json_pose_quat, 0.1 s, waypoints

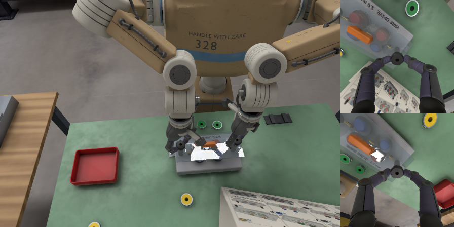R 392 -150 102, 0 0 -100, 67 -74 0, 25, tips 0 -21 146, 0 20 147. L 376 30 102, 0 0 -100, -67 74 0, 25, tips 0 21 146, 0 -21 146. Base. Camera 702 -147 731, -56 -5 -82, -3 100 -5
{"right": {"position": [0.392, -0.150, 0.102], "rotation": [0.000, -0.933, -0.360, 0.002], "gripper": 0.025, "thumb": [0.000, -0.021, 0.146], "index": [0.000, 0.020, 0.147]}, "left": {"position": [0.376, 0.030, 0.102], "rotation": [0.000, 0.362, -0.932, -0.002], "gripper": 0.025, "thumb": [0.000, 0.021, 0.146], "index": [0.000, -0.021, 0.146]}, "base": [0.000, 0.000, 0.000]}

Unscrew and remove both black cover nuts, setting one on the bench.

{"right": {"rotation": [0.000, -0.831, -0.557, 0.002], "gripper": 0.010, "thumb": [0.000, -0.005, 0.140], "index": [0.000, -0.005, 0.136]}, "left": {"position": [0.376, 0.030, 0.101], "rotation": [0.001, 0.555, -0.832, -0.002], "gripper": 0.011, "thumb": [0.000, 0.006, 0.140], "index": [0.000, 0.003, 0.136]}, "base": [0.001, 0.000, 0.000]}
